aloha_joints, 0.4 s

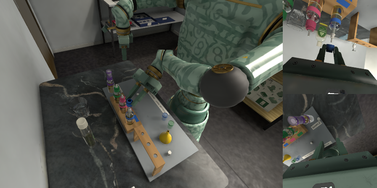R joints 65 56 -63 124 118 -123 124, 396 -246 187, 0 0 -100, -33 -95 0, 40. L joints 91 9 -114 112 75 -131 -6, 493 52 181, 81 23 -54, -28 96 0, 25. Torso joints 321. Base. Camera 645 369 607, -35 -57 -74, -88 47 6
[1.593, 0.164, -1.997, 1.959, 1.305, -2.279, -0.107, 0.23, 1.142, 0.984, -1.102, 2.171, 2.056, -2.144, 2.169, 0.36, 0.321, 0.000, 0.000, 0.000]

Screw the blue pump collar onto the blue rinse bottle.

[1.581, 0.162, -2.006, 1.950, 1.286, -2.270, -0.108, 0.16, 1.142, 0.984, -1.102, 2.171, 2.056, -2.144, 2.169, 0.36, 0.321, 0.000, 0.000, 0.000]
